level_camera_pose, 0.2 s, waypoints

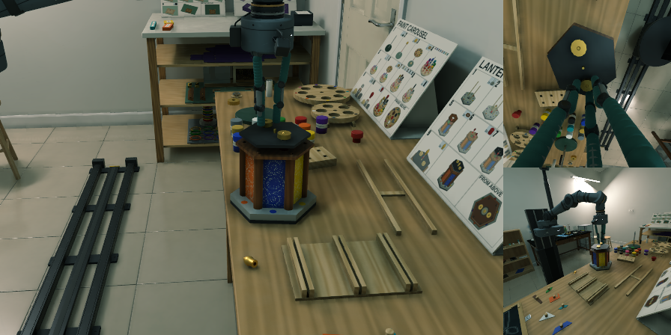R 31 350 972, 1 100 0, -52 0 -85, 26. Base. Camera 1360, 0 43 90, 100 0 0
R508587493501600500448500415026 B500500500

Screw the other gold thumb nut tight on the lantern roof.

R508588493500600500402500478012
